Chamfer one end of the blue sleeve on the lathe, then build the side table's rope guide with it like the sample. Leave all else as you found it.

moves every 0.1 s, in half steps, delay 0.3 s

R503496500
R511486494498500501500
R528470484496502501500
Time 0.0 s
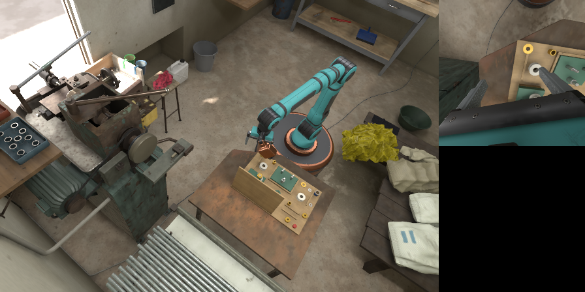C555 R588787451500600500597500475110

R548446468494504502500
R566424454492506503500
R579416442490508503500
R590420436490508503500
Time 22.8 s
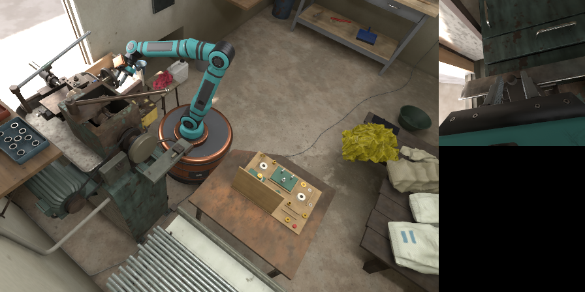C555 R380793549455564437581500442038

R501498502500500500497
hold
R501498502500500500497
hold
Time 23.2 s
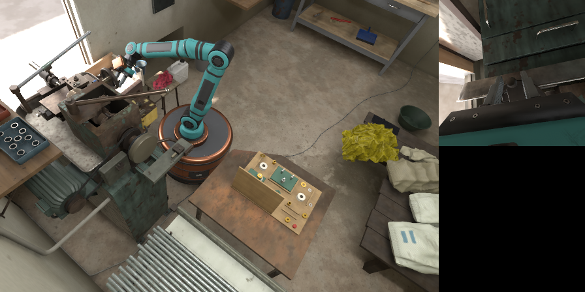C555 R380794548455564437581500442036

R503498500500500500497
hold
R503498500500500500497
hold
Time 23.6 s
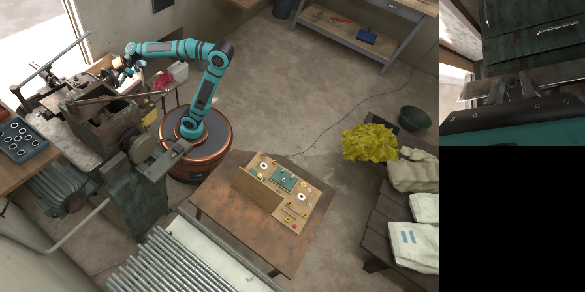C555 R379794548456564438581500442029

R501498502500500500497
hold
R501498502500500500497
hold
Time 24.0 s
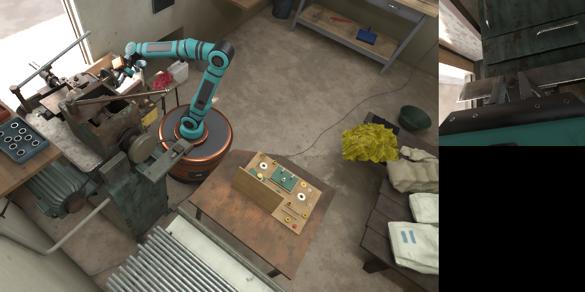C555 R380794548456564438581500442023

R501498502500500500497
hold
R501498502501500502497
hold
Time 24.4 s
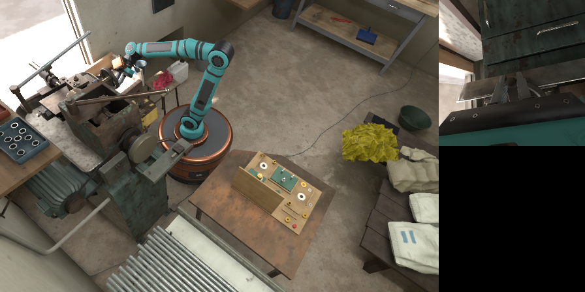C555 R380794548456564438581500442019

R500498503
R487496513
R471492525
R448470540
R437442549
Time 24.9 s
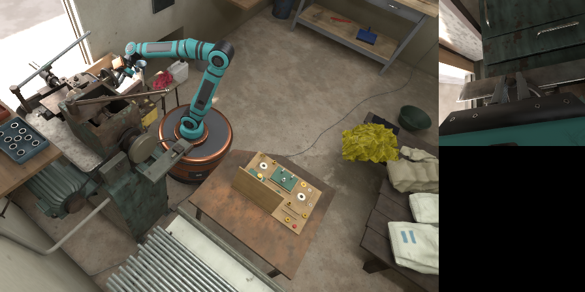C555 R379794548455565438581500442019

R445408543
R467388526
R500380503
R531384481
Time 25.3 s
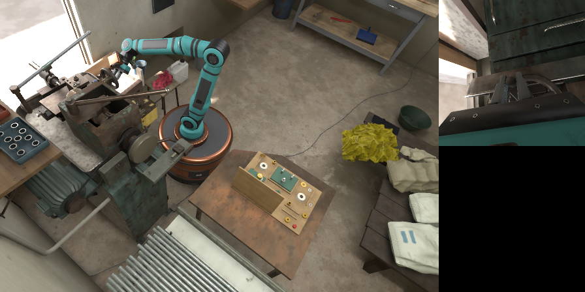C555 R371788555456565438581500442019

R561406458
R584434442497500500500
R597480433497500500497
R597520433
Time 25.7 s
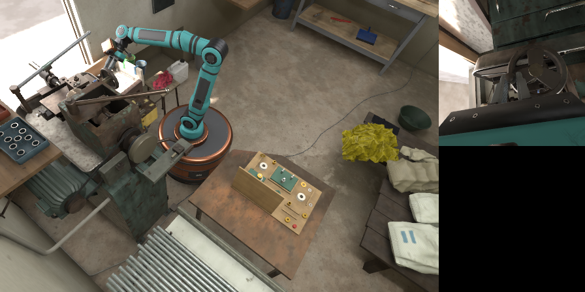C555 R370768555455565438581501442018

R581562445
R562590460
R534612479
R504620499
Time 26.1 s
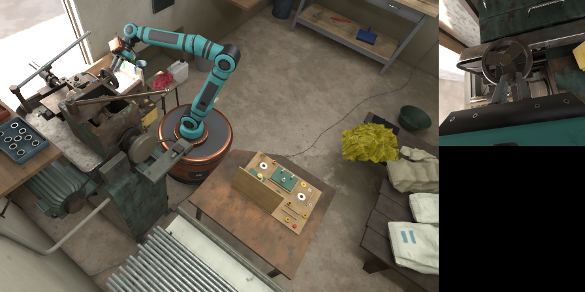C555 R384764545454564438581501441019

R470612523
R443594544
R418560561
R405522570
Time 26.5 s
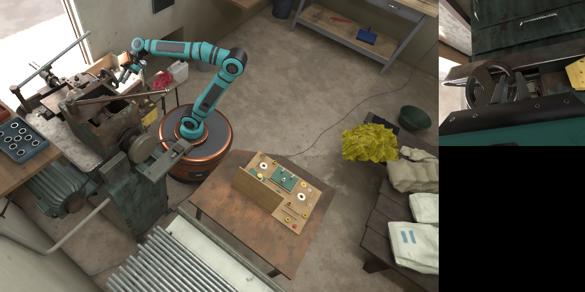C555 R391781540454563438581501442019

R408478568
R421440561
R445408543
R468388524
